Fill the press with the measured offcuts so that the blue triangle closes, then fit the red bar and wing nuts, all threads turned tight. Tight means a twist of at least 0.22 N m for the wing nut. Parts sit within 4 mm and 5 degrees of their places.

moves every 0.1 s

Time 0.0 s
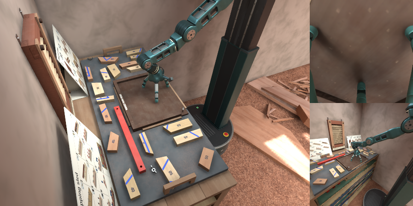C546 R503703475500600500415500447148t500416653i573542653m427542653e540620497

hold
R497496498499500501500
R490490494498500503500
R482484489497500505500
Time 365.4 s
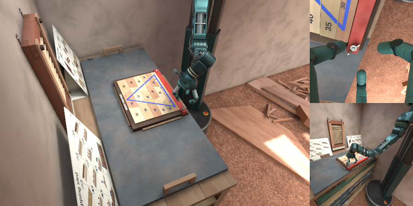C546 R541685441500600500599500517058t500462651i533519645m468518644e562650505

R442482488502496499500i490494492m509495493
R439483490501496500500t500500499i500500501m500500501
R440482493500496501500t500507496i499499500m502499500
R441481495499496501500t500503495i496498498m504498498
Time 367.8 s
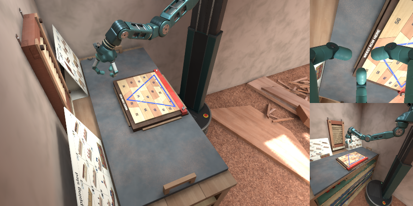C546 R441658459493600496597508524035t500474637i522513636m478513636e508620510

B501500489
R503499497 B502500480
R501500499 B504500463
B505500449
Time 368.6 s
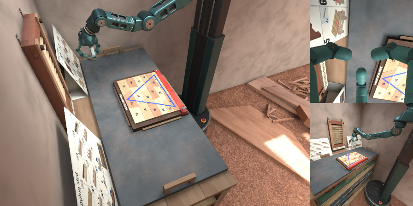C546 R409658498492600499600508497035t500474637i522513636m478513636e489620527

B507500427
B506500432
B506500440
B505500452
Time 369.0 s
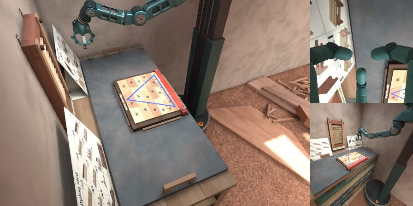C546 R395658530492600500597508478035t500474637i522513636m478513636e478620543

B504500467
R501500497 B502500482
hold
R501499497
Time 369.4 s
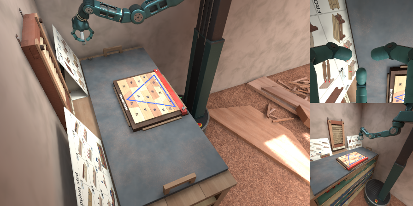C546 R392659537492600501596508473035t500474637i522513636m478513636e475620549

hold
hold
hold
hold
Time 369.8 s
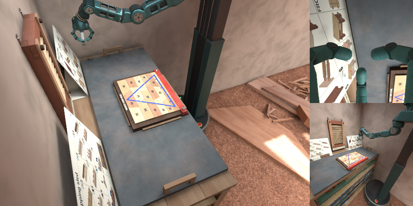C546 R392658537492600501596508474035t500474637i522513636m478513636e475620549

R500504500e500504500
R500510500e500510500
R500518500e500518500
R500524500e500523500
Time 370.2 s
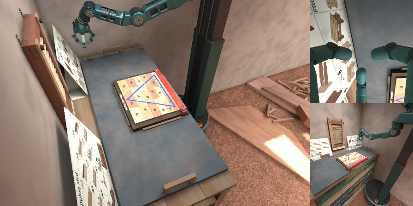C546 R392662537492600501596508474035t500474637i522513636m478513636e475624549

R500529500e501525500
R500525500e501523500
R500522500e500521500
R500520500e500521500
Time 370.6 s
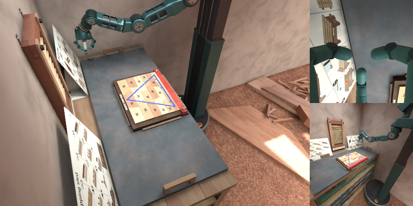C546 R392674537492600501596508474035t500474637i522513636m478513636e475634549

R500520500e500521500
R500520500e500522500
R500522500e500523500
R500523500e500523500
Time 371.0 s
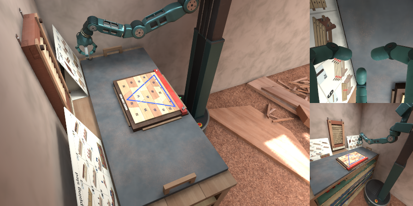C546 R392682537492600501596508474035t500474637i522513636m478513636e475643549

R500521500e500522500
R500516500e499520500
R500509500e500513500
hold
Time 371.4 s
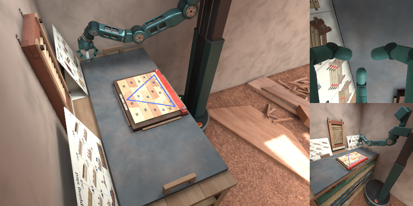C546 R392689537492600501596508474035t500474637i522513636m478513636e475651549

R500499500
hold
hold
hold
R495504517501499500500
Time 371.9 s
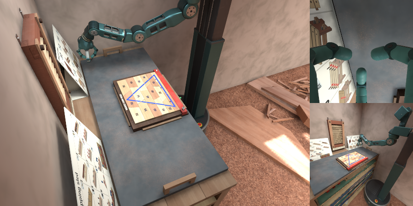C546 R392689537492600501596508474035t500474637i522513636m478513636e475651549

R489507535
R485510553502498499500
R482510558502498500500
R485509551502498500500
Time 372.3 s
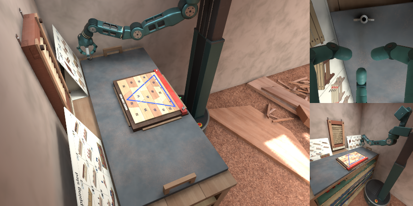C546 R388692553492600503597508476035t500474637i522513636m478513636e472650559

R490507535502499500500
R495503517
hold
R500500500
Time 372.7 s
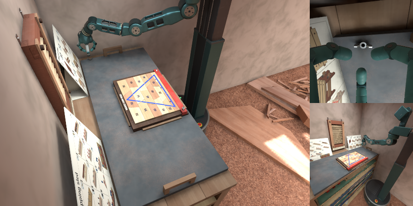C546 R384694565492600505597508477035t500474637i522513636m478513636e471647564

hold
hold
hold
R500512500
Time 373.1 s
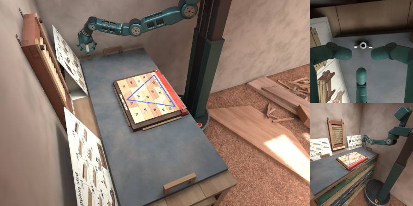C546 R384694565492600505597509477035t500474637i522513636m478513636e471647564

R500523501
R500525501
R499518500
R500516500
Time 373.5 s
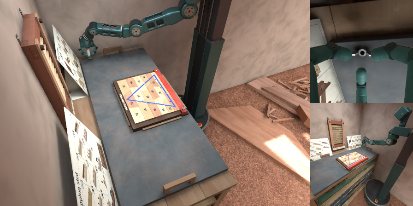C546 R384703566492600505597508477035t500474637i522513636m478513636e471649564

R500517500
R500515500
R500511500
R500508500
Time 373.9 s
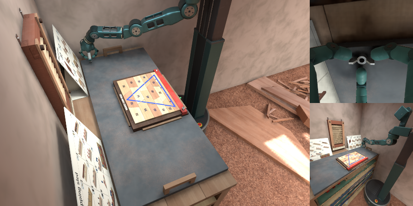C546 R384709566492600505597509477035t500474637i522513636m478513636e471648564

R500506500
R500503500m500500501
hold
R500503500
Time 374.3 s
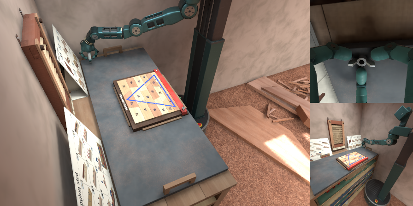C546 R384710566492600505597509477034t500474637i522513636m478512635e471648564

Rt500503500i498499500m501499501
Rt500508500i493496500m506497501
Rt500512500i490494500m509495501
Rt500511500i490494500m509495501
